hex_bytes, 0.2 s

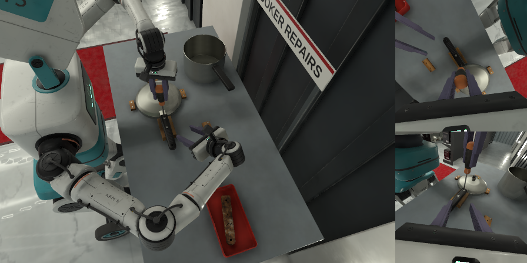R -21 844 491, -55 57 60, 73 0 68, 54. L -118 771 609, 0 100 1, -99 0 12, 29. Base. Camera 971, 2 86 51, 100 -2 0

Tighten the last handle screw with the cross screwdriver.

8008008008008008009467F98098017FD803D7DDA3800800800
